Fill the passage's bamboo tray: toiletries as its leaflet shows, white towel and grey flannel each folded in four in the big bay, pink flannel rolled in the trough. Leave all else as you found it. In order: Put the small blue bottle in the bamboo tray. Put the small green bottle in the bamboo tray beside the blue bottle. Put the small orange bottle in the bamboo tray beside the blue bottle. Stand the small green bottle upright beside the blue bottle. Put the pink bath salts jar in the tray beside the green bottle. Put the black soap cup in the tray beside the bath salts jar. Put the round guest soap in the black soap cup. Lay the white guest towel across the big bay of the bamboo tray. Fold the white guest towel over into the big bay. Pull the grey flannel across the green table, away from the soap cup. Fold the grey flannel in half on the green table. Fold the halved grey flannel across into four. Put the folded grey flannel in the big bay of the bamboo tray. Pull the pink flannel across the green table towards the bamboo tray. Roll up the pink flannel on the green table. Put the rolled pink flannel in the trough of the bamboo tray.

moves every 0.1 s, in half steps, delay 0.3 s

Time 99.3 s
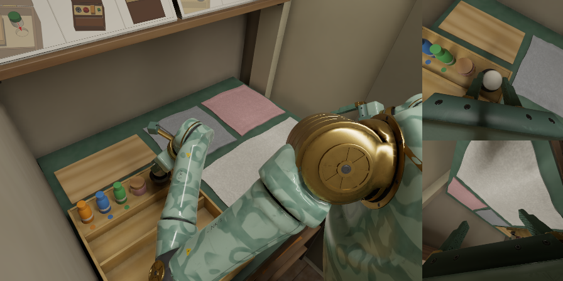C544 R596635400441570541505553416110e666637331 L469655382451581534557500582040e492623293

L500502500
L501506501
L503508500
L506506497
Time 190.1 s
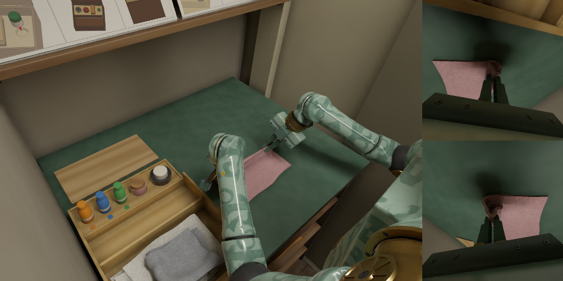C544 R553667414450587505560539430006e641639379 L518667385503589546440465572006e526639295

R526516478541510513500 L523512469512496519500
R524518476546512516490 L522518471505494514500
R524518476545512518500 L519520473504494513500
R516508485531506512500 L510514482
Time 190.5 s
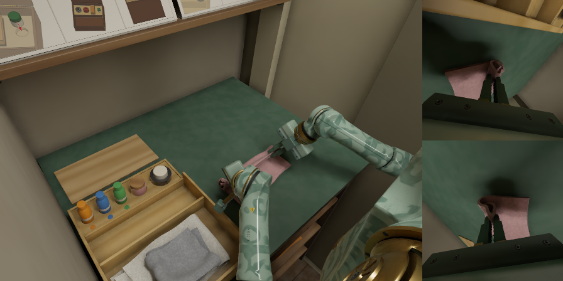C544 R557668408448582524554553435005e649642372 L523668380486574565449438560006e528645275

R509502494
R503500503504502501500
hold
hold
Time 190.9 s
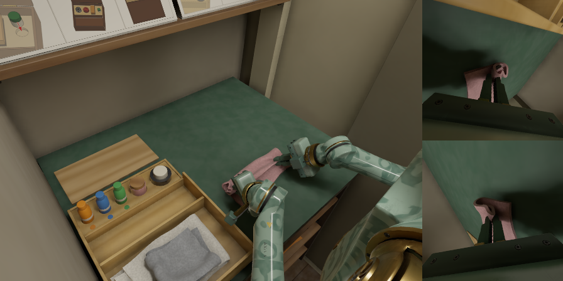C544 R561671404442568545545572448004e660643357 L527671375479572567452433557006e533647269

hold
hold
R500500500500500500500 L500500500500500500500
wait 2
R501498501
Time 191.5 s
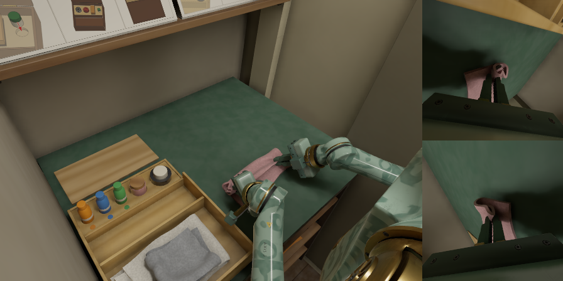C544 R561671404442568545544573448004e661643357 L527671376480572567452433557006e533647269

R501498501500500500532 L499500499500500500530
hold
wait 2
R507506493492500494500 L506504492493500496500
R513490490473496484500 L509490486479498484500
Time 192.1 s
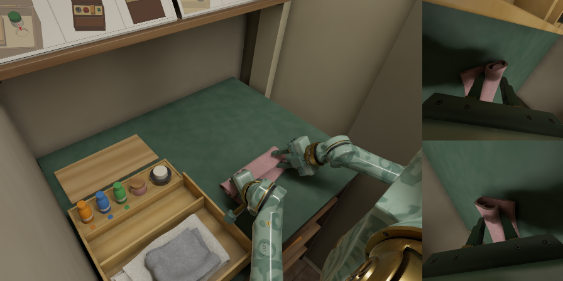C544 R560670405442567546544573448034e661643357 L526670376480571567452433556035e532646269

R514476489458494477500 L510476485468500473500
R509466492449492476500 L506468492465502467500
R499472499448492475500 L497476500465502467500
R488486511448494475500 L488488511465500464500
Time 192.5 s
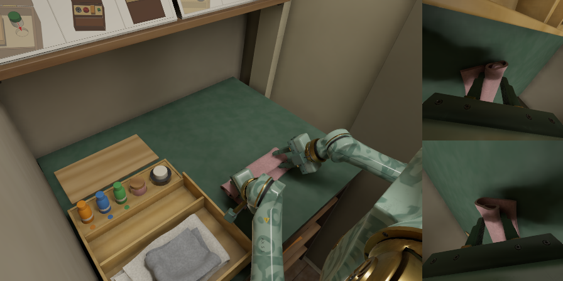C544 R562669404446575537549564441036e660643359 L527668374484578561447442562036e534647271

R481496521449496476500 L484496521465500461500
R477500525449496476500 L483500525467502460500e480462592
R477500525449498476500 L480500525468502461500e446454580
R477500525449498476500 L477500525470500463500e427448568
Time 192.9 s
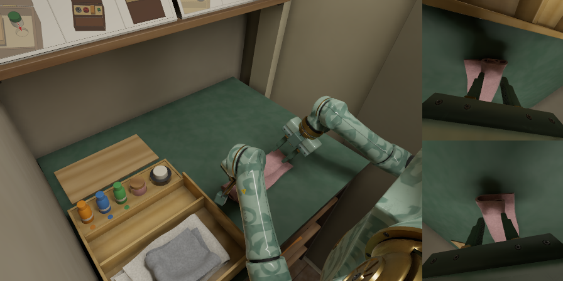C544 R561664405459591504560530426036e647642372 L526665375507591540437473573036e538644287

R483498522456498481500 L478498521474500467500e438450557
R491498511476498490500 L488498511485500481500
R499498501
hold
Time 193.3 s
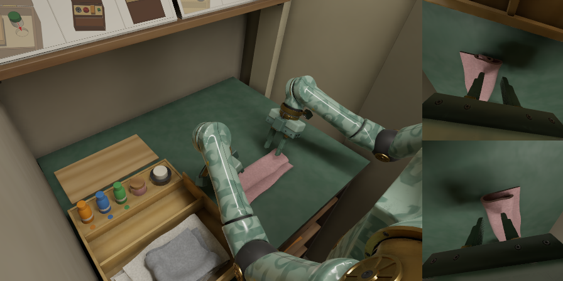C544 R556665410476592469564491424036e631633389 L522665381534592518435509575036e529635304

hold
R500506500500502500512 L500506500500500500512
R497518497 L503518500
R496528496 L506526497
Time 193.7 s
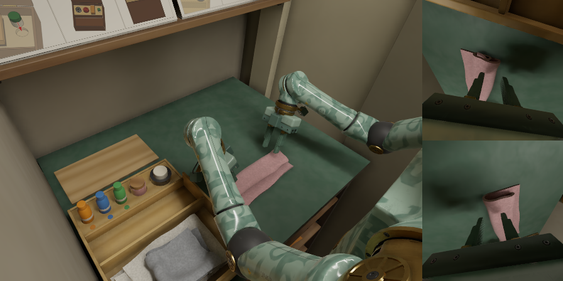C544 R556665411479590463564485425036e627630393 L521665381539591514436516575036e525631308

R496534496 L506530497
R499530496 L503528500
R500518497 L501518501
R499508499 L503508500
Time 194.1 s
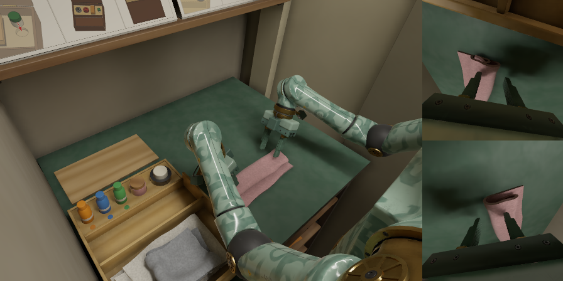C544 R555669411478590463563484424048e626631392 L522669381539591514436516575048e525632308

R500506497 L501504499
R500504497
hold
R499502499
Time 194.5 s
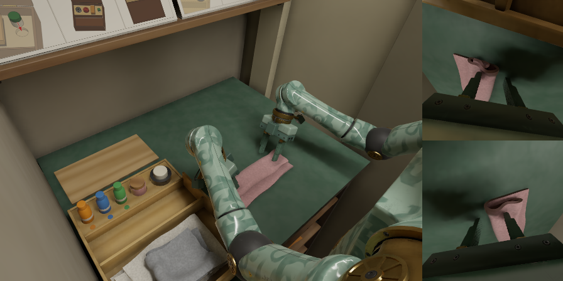C544 R555672410478590463563484424048e626632390 L522672382539591514436516575048e526632307

hold
hold
hold
R500502497 L500502500501500501500
R500504497 L500504500
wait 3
